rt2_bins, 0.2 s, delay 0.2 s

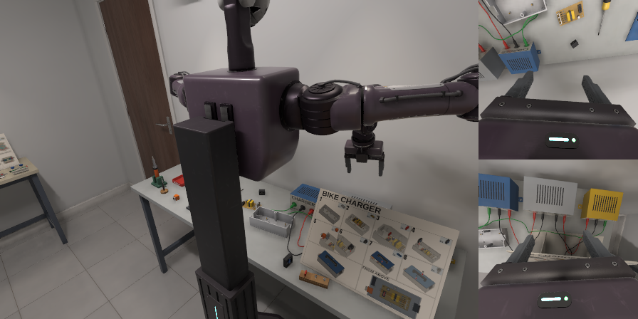R 388 -238 1130, 32 -1 -95, 18 -98 7, 90. L 392 236 1133, 31 1 -95, 20 98 7, 90. Base. Camera -497 -496 1586, 65 64 -41, 67 -74 -9

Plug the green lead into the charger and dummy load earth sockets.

1 128 128 128 128 128 128 46 128 128 128 128 128 128 46 128 128 128
